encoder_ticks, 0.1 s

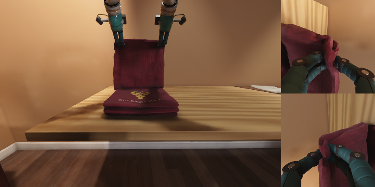R joints 133 53 -88 81 -118 64 68, 748 -108 306, 82 -1 -57, -57 1 -82, 3, tips 0 -16 146, 12 5 146, -12 4 147. L joints 135 54 -91 83 -116 62 69, 745 103 306, 82 -1 -57, 57 0 82, 3, tips 0 17 146, 12 -4 147, -12 -3 146. Torso joints 389. Base. Head 0 14. Camera 190 0 164, 97 0 -24, 0 -100 0
3560,2656,1049,2975,709,2781,2820,3,0,-16,146,12,5,146,-12,4,147,3582,2660,1015,2987,726,2756,2830,3,0,17,146,12,-4,147,-12,-3,146,389,0,0,2048,2049,2207

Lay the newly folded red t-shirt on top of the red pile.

3555,2668,1047,3014,696,2792,2846,0,0,14,130,12,-16,135,-12,-19,134,3577,2675,1013,3030,707,2765,2863,0,0,-13,130,12,18,134,-12,17,135,389,0,0,2048,2049,2205
